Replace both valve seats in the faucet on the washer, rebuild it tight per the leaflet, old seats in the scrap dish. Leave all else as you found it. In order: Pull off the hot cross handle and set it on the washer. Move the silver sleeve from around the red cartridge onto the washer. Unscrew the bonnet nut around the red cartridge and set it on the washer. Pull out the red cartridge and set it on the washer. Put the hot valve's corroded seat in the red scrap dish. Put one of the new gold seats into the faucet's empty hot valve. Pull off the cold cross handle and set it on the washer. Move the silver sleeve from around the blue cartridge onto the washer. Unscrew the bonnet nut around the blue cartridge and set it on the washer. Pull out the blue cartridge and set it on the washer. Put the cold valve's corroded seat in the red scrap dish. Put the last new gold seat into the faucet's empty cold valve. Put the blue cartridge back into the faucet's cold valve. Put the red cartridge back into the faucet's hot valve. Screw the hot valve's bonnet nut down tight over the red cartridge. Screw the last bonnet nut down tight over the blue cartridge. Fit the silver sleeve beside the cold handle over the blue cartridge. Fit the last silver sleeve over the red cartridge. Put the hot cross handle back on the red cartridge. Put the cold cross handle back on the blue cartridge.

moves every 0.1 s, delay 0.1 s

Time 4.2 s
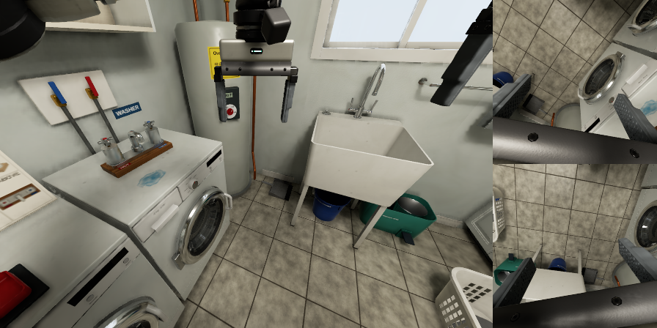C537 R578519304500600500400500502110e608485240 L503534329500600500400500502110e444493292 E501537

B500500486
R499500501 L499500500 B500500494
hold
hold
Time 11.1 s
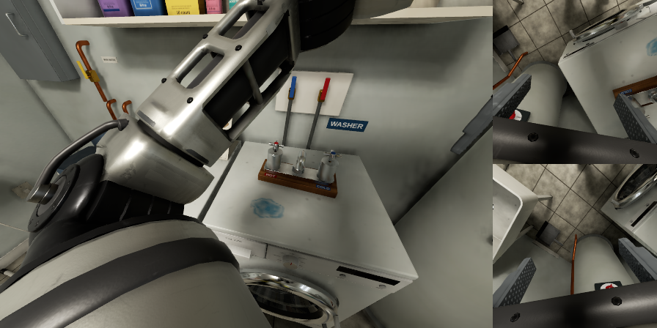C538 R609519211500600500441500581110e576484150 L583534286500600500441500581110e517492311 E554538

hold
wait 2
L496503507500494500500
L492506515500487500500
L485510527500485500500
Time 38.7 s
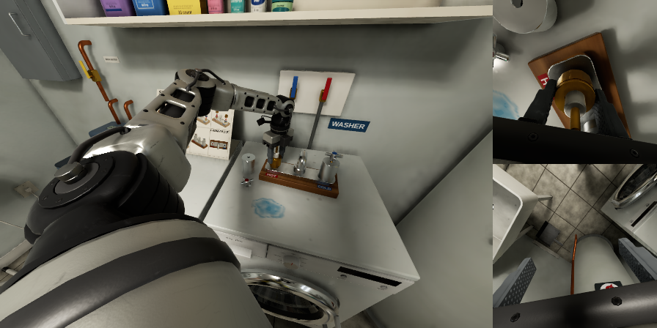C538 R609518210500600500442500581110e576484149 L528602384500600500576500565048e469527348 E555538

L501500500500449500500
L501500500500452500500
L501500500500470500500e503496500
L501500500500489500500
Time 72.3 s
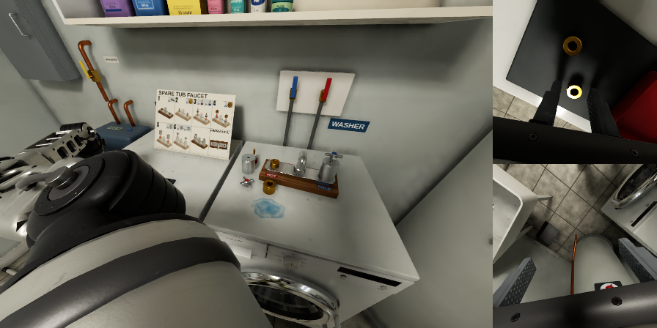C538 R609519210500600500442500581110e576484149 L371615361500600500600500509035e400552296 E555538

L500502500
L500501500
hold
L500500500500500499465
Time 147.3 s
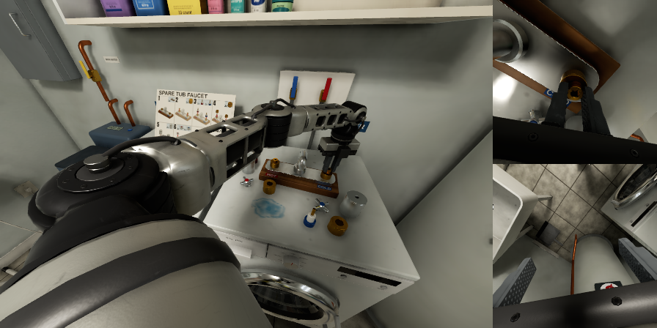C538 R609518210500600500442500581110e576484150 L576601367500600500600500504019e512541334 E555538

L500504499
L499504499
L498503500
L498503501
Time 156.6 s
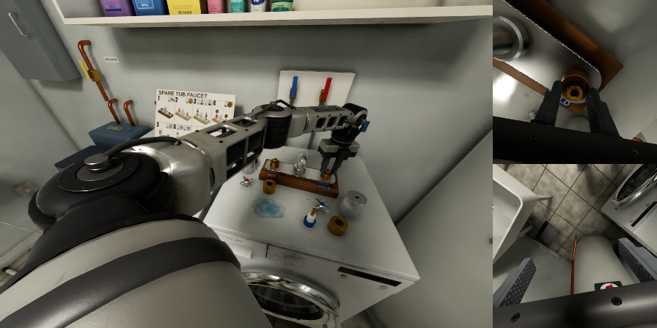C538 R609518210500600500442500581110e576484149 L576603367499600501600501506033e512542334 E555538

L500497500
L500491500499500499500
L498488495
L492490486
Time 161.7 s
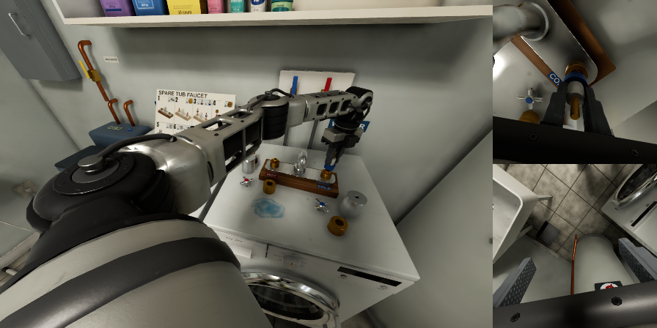C538 R609518210500600500442500581110e576484149 L575592367500600499595501531021e511537335 E555538

hold
L500508500
L500515501
L500514500
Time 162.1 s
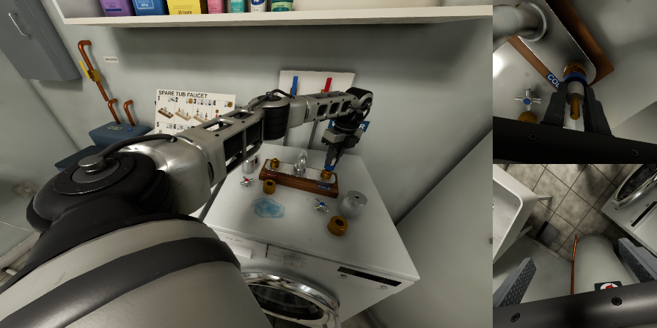C538 R609518210500600500442500581110e576484150 L576593367500600500595500532021e511537335 E555538

L500509500
L500505500
L500502500
hold
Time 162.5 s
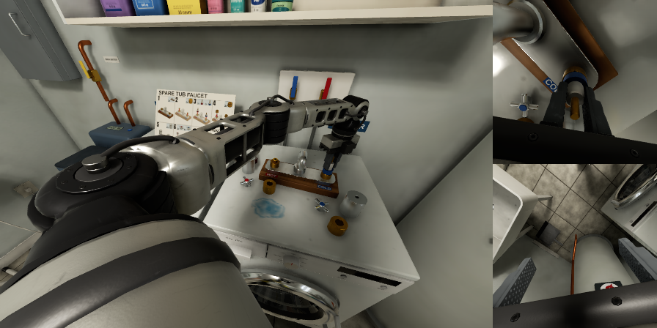C538 R609518210500600500442500581110e576484149 L575598367500600500595500532021e511540335 E555538

hold
L500501500500500500515
hold
hold
hold
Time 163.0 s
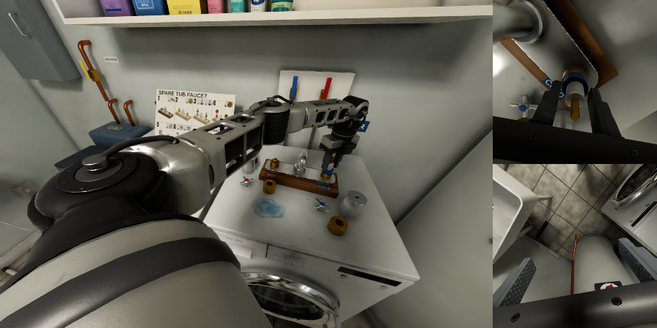C538 R609518210500600500442500581110e576484149 L575598367500600500595500532036e511540335 E555538

L500495500
L500485500
L499475501500501500500
L496468502500502500500
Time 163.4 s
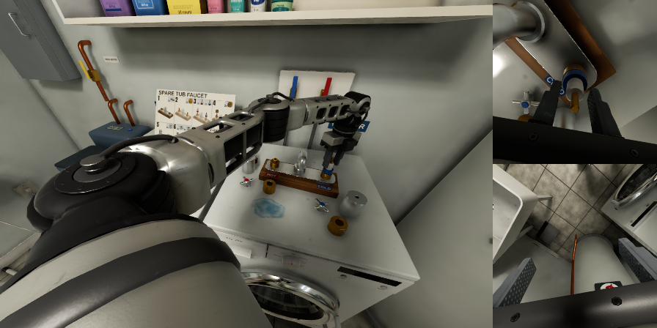C538 R609518210500600500442500581110e576484149 L575593367500600500595500531036e511538335 E555538

L487465507500503500500
L475467515500503500500
L464476521500503500500
L459487524500504500500
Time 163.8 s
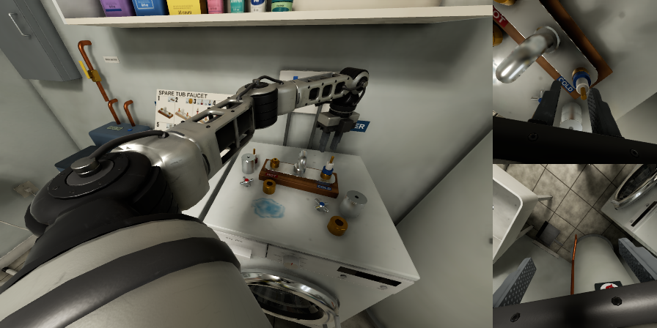C538 R609518210500600500442500581110e576484150 L568579372500600500596500527036e505532339 E555538

L457497525499504500500
L456505525499503500500
L456510525500503500503
L457512526500503500500
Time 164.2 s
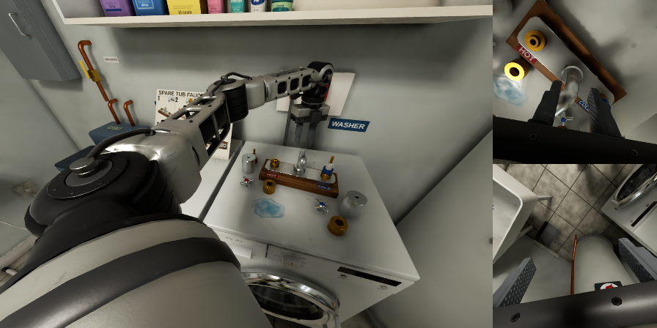C538 R609518210500600500442500581110e576484149 L548579383500600500598500522036e489531345 E555538

L457514525500503500500
L458517525500503501500
L459519525500503501500
L459520524500503500500
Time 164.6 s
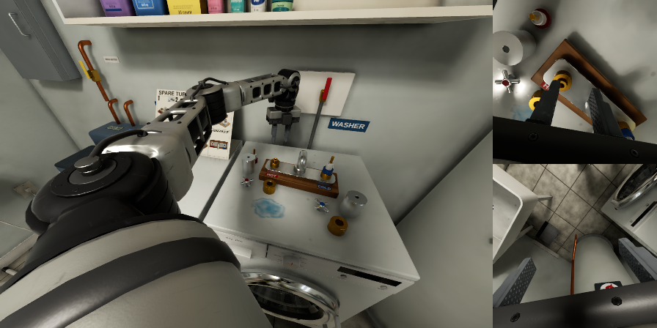C538 R609518210500600500442500581110e576484149 L532584393500600500598500518039e475534348 E555538

L460521523500504500500
L462522522500504500500
L469520519500503500500
L478516513501503500500
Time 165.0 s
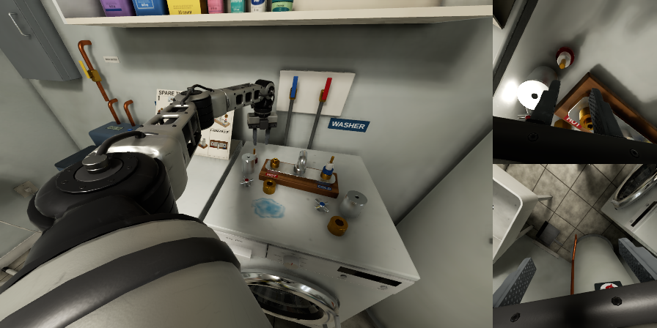C538 R609518210500600500442500581110e576484149 L512595404500600499599500512039e467538348 E555538

L489509507
L496503502500501500500
hold
hold
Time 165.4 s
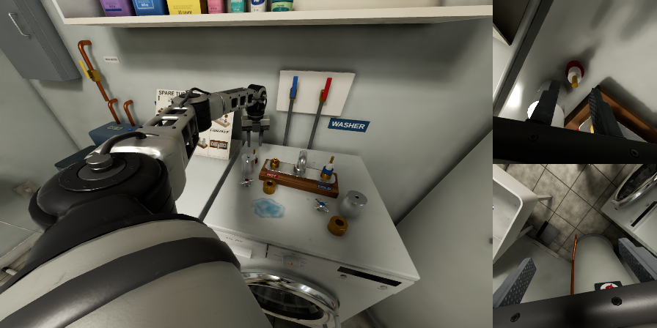C538 R609518210500600500442500581110e576484149 L508598406500600500600500509039e466539348 E555538

L500500500
L500507500
L500520500
L500529499
L500532500
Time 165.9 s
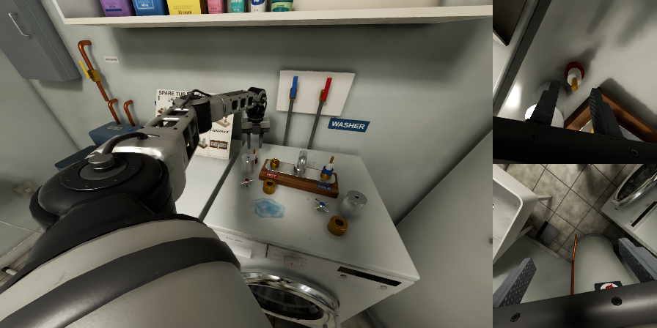C538 R609518210500600500442500581110e576484150 L508602406500600500600500509039e466541348 E555538

L500528500
L501518500
L500508500
hold
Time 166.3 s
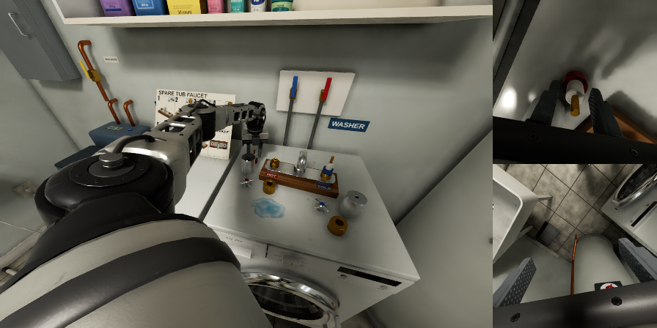C538 R609518210500600500442500581110e576484149 L508614406500600500600500509039e468545347 E555538

L500500500
hold
L500500500500500500461
L500500500
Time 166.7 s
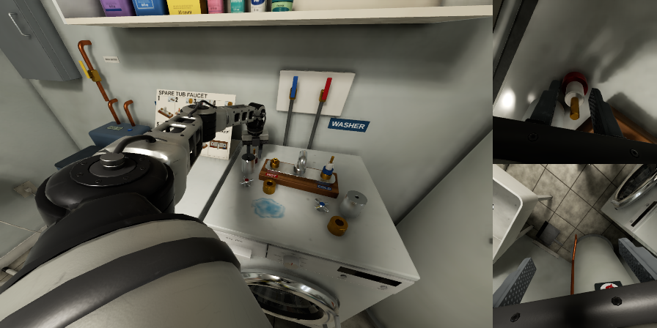C538 R609518210500600500442500581110e576484149 L508614406500600500600500509038e469546347 E555538

hold
hold
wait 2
L500493500
L501486500500499500500
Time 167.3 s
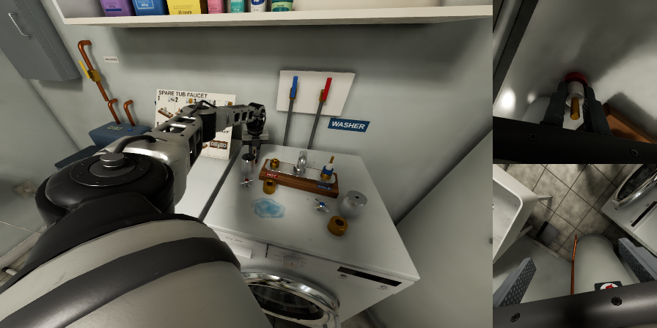C538 R609518210500600500442500581110e576484149 L508614406500600500600500509021e469546347 E555538

L502479498500496500500
L505474494500494500500e493485502
L512469486500493500500
L519467479500492500500
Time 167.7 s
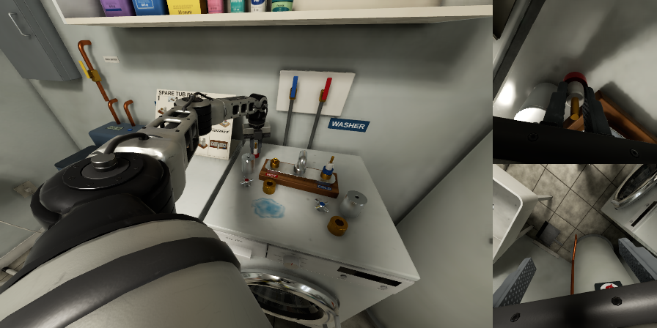C538 R609518210500600500442500581110e576484149 L510604404500600500599500516021e466541348 E555538

L524470474500492500500
L527476471499492500500
L529483469499493500500
L528489470500493500500
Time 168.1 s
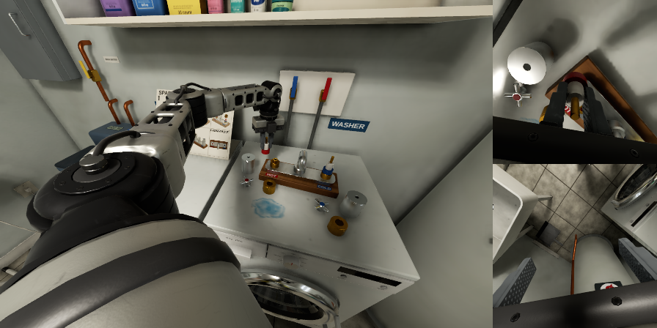C538 R609518210500600500442500581110e576484149 L521592393500600500596500527021e464537348 E555538

L520498478500492500500
L511505487499493500500
L505505495499496500500
L502502499
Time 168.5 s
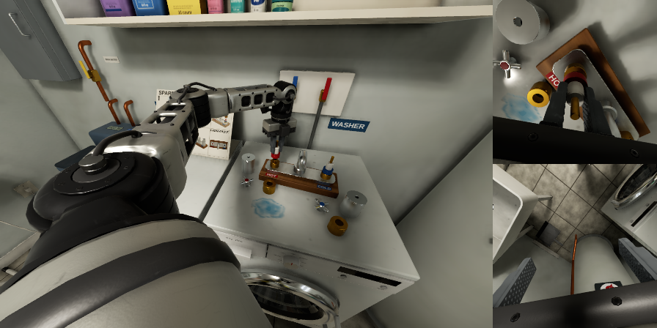C538 R609518210500600500442500581110e576484149 L528592384500600500593500537021e466536348 E555538

hold
hold
L499507500
L499514500
L499515501
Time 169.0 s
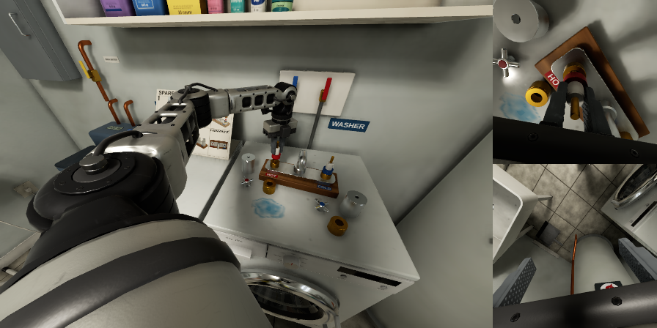C538 R609518210500600500442500581110e576484149 L529593384500600500593500538021e466537348 E555538

L500511500
hold
L500501500
hold
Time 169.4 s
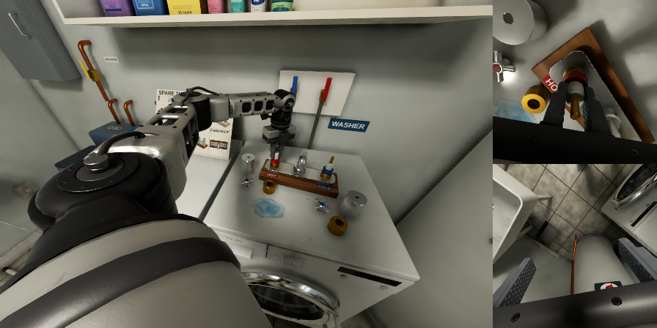C538 R609518210500600500442500581110e576484149 L529598384500600500593500538021e466538348 E555538

hold
L500501500500499500515
hold
hold
hold
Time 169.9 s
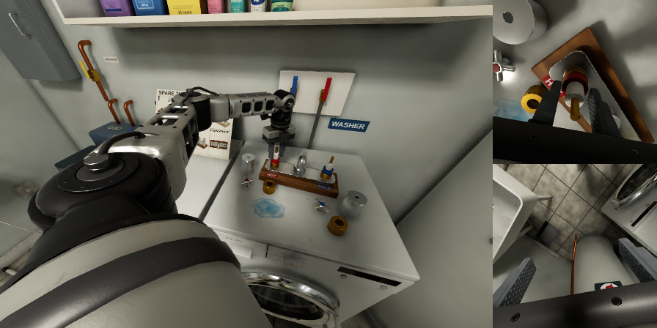C538 R609518210500600500442500581110e576484149 L528598384500600500592500538036e466538348 E555538

L500495500
L500485500
L500474499500502500500
L499465496500505500500
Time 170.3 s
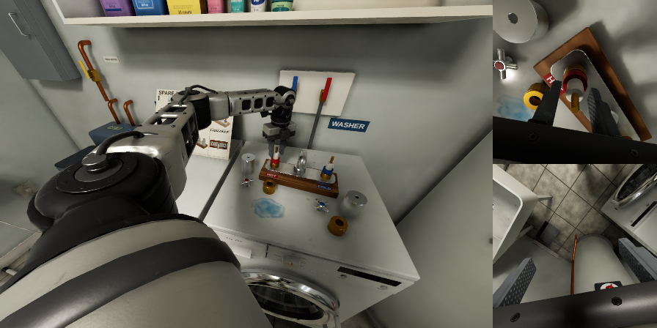C538 R609518210500600500442500581110e576484149 L528595384500600500592500538036e466538348 E555538

L495469486500507500500
L490483470500508500500
L488504462500507501527
L488525463500507500500
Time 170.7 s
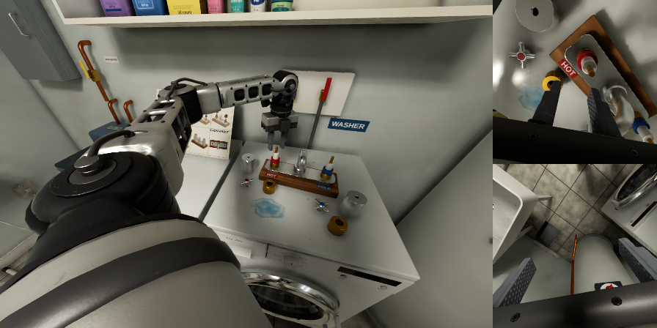C538 R609518210500600500442500581110e576484149 L526583375500600500596499528036e460534348 E555538

L490541468499508500500
L492547474499507500500
L494542481499507500500
L497531490500507500500
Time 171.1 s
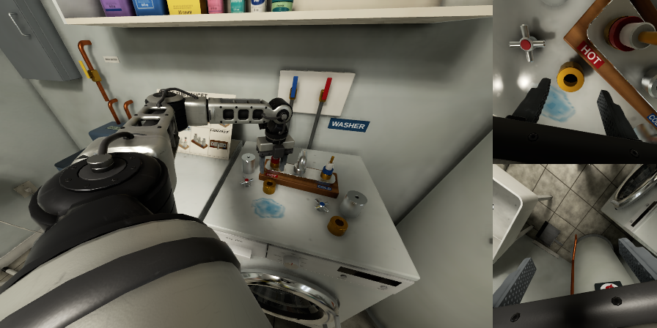C538 R609518210500600500442500581110e576484149 L521601362500600500598500517063e452538346 E555538

L499519496500506500500e500502500
L500508499e500499500
Le500499500
hold
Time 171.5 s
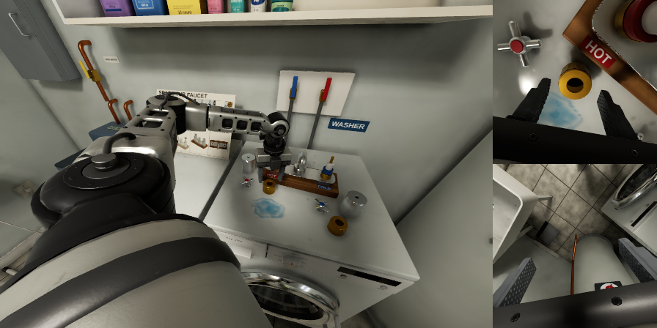C538 R609519210500600500442500581110e576484149 L521608360500600500599500511063e451540346 E555538

hold
L501510500
L500520500
L499520500
L500513500
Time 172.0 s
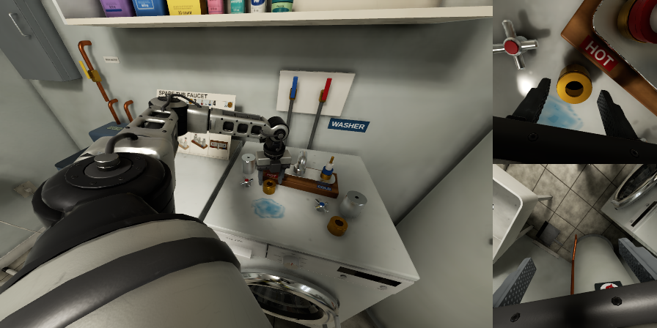C538 R609519210500600500442500581110e576484149 L521612360500600500599500511063e452541346 E555538

L500508500
L500505500
L500503500
hold
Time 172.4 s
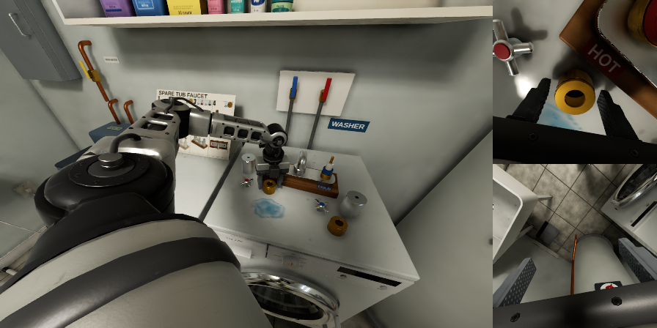C538 R609519210500600500442500581110e576484149 L521616360500600500599500511063e453542346 E555538

hold
L500500500500500500460
L500500500500500500460
L500500500500500500460
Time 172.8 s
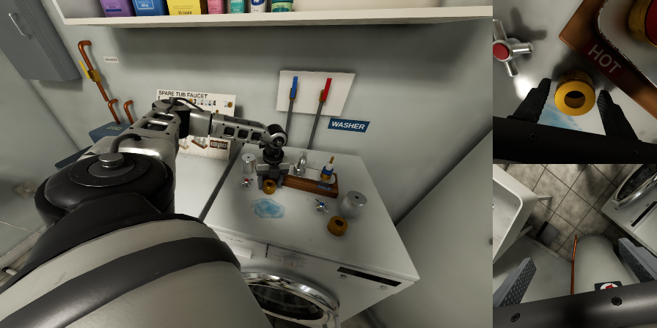C538 R609519210500600500442500581110e576484149 L521617360500600500599500511049e453542346 E555538

L500500500500500500490
L500500500500500500490
L500500500500500500490
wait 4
L500493500
L500485500500499500500
L501477500500492500500
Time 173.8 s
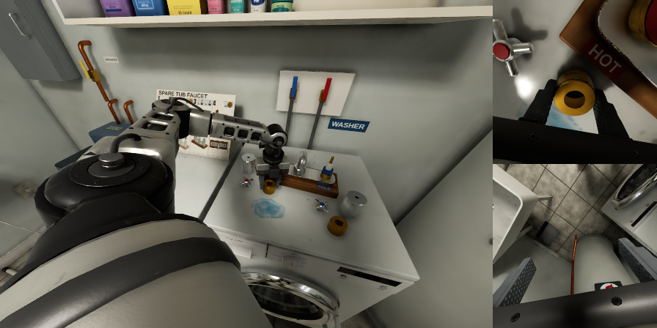C538 R609519210500600500442500581110e576484149 L521616360500600500599500511048e453542346 E555538

L501470501500485500500
L501461503500481500500
L501454505500481500500
L503452508500481500500
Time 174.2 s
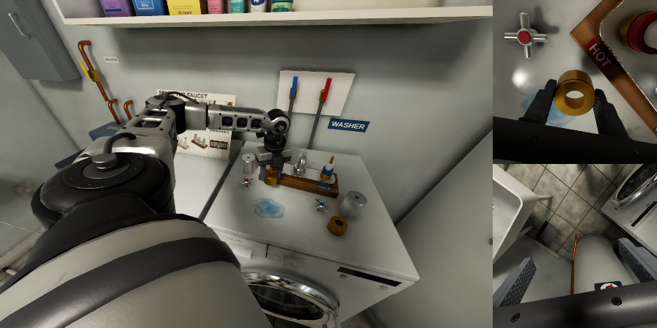C538 R609519210500600500442500581110e576484149 L521603361500600500595500530048e451539346 E555538

Re500501500 L505454513500481500500e508487502
L507459522499481501500
L509466530500481501500
L512481536500481500500
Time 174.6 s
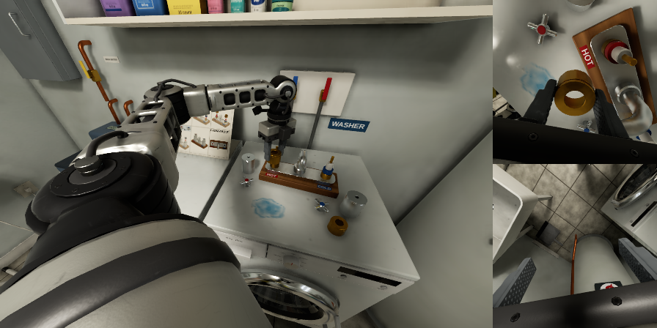C538 R609518210500600500442500581110e576484149 L523582367500600500583500556048e454534347 E555538

L512495538501481500500
L510503530501481500500
L506506519501480500500
L503504509501474500500
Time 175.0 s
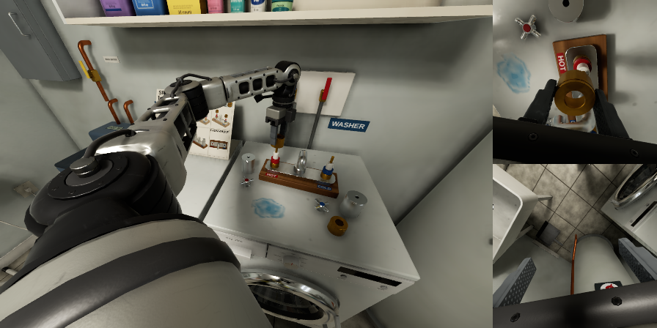C538 R609518210500600500442500581110e576484149 L528578382500600499563501578048e465532348 E555538

L500502503501468500500
L500500500500465500500
L500500499500467500500
L500500499500479500500
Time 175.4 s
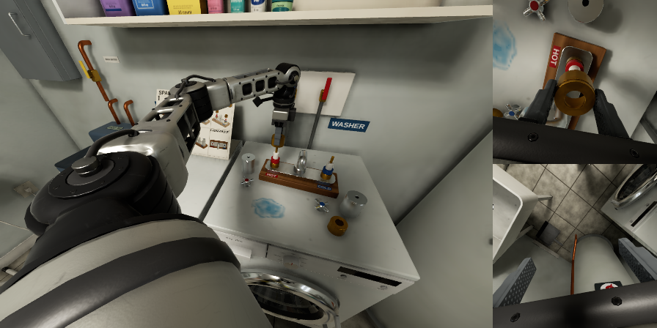C538 R609518210500600500442500581110e576484149 L528579384500600500528500596048e467533348 E555538

hold
hold
hold
L500511500
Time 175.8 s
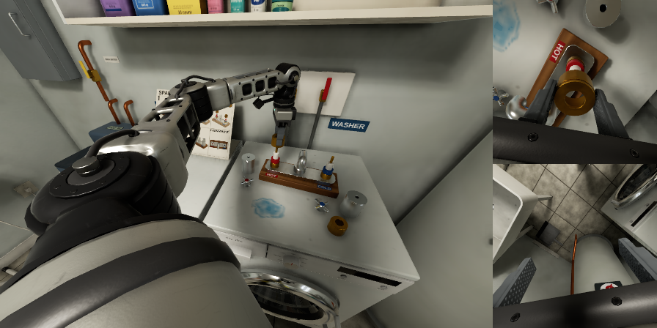C538 R609518210500600500442500581110e576484149 L528579384500600500503500600048e467533348 E555538

L499524501
L499533501
L500535500
L500528500e500507500
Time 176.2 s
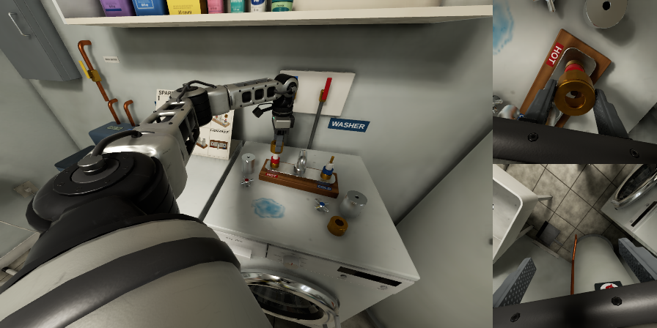C538 R609518210500600500442500581110e576484149 L528589384500600500503500600048e466536348 E555538

L500520500e500503500
L500514500
L500512500
L500510500
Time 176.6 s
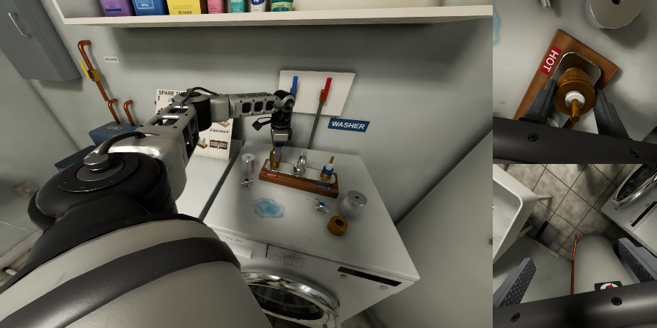C538 R609518210500600500442500581110e576484149 L528598384500600500503500600048e466539348 E555538

L500507500
L500504500
L500503500
hold
